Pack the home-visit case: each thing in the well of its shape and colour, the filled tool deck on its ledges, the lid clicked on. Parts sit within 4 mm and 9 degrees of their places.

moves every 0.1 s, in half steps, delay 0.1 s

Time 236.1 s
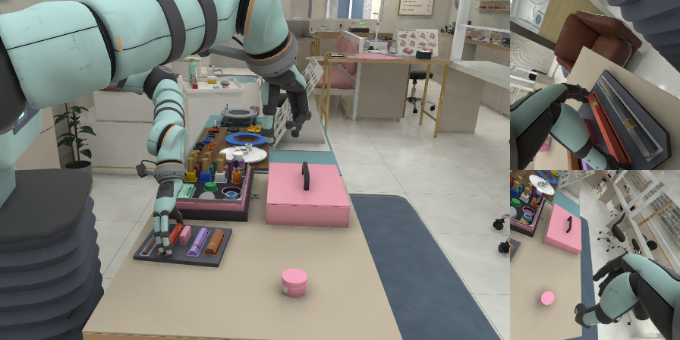C522 R509549399500600500561500579042t515508603i514577606m503548592e443519332 L459618450524597497509500600081t513520597i518401598m504399602e437556542

Rt498487499m501528507
Rt499493499i502503499m500516500
hold
hold
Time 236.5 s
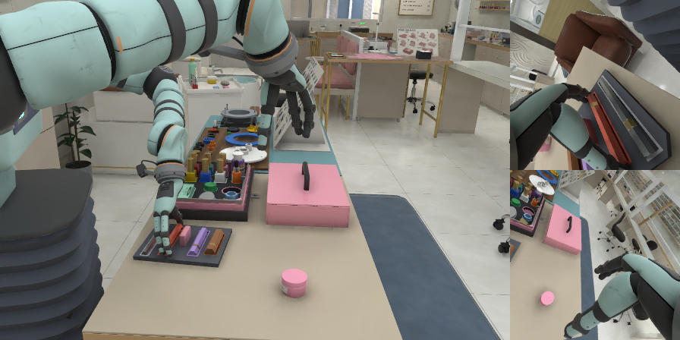C522 R509549399500600500561500579081t513490603i517587605m503587606e443519332 L459618450524597497509500600081t513520597i518401598m505399602e436556542

R504500513500496500500t500506501i500498500m500498499 Li500507503m499499500
R512506526500490500500t500509501i500496500m500491500 Lt500499500i500502501
R517528530500488500500m500495500 Lt500501500i500499500m500499500
R517554530500488500500t500505500m500494500 Lt499502499i500499499m501499499
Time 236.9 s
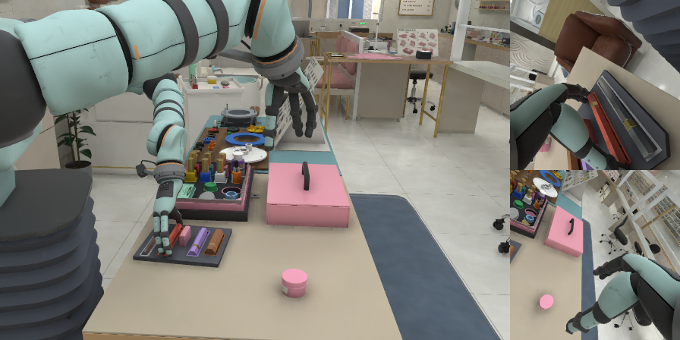C522 R511550403500600500557500582073t513497604i517581607m503584605e446520334 L459618450523597498509500600081t513520597i519400598m504399602e436556542

R514572527499488498500i501502499m500496500 Lt499503498i500499499m501498498
R511584522499490498500i501503498 L498498501t499503498i500498499m501497498
R508590519500492500500t500503500i500506498m500499500 Lt500506496i500495496m501493495
R505592515500494500500t500507501i500503499m500499500 L498494501i499495496m500491491
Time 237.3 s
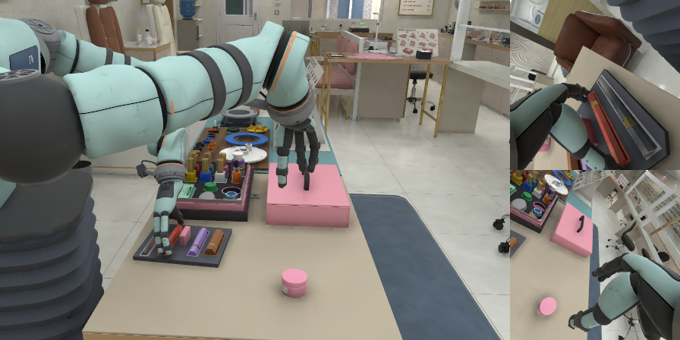C522 R515568408499600500551500586067t513500604i518579607m503579605e451529338 L459618450523597498509500600081t512523596i519397596m504397601e437556542

R504592513499496498500t499500500i500503498 L496482501t501502498i499498497m499496494
R503590512 L497466503i499500499m499500497
R500588508499498498500i500503498 L499448511500496500500m499502500
R499584504t500498500i500503498 L501432518501494502500
